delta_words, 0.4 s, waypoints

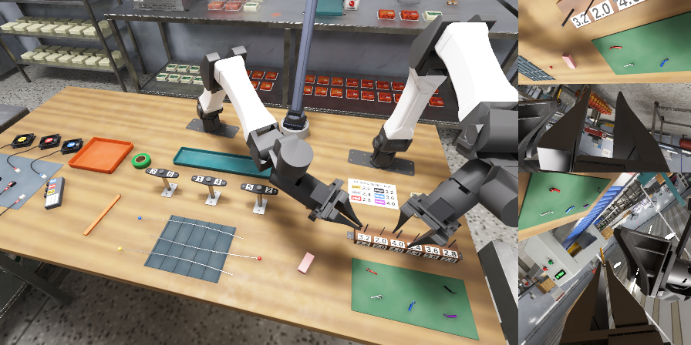R 181 480 296, 81 27 -51, 58 -48 66, 6. L 276 495 276, -55 80 -23, 58 17 -80, 34. Camera 619, -3 73 68, 100 4 0

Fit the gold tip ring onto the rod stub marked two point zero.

R right 64 down 18 away 34 tipnear 7 tipleft 13 close 6 L right 36 down 19 away 5 tipaway 3 ccw 2 tipright 11
